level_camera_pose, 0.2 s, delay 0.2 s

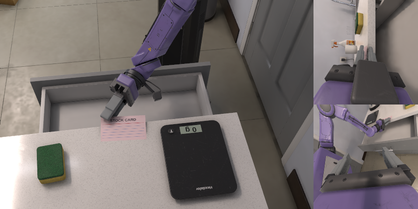R -229 624 1060, 60 40 -69, -80 37 -48, 94. L -130 852 587, -52 22 -82, 12 98 19, 14. Camera 1775, 1 80 60, 100 -1 0
R443656515560540431420537452094 L467713397448522418512598519014

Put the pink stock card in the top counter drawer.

L468712397448522418512597519000
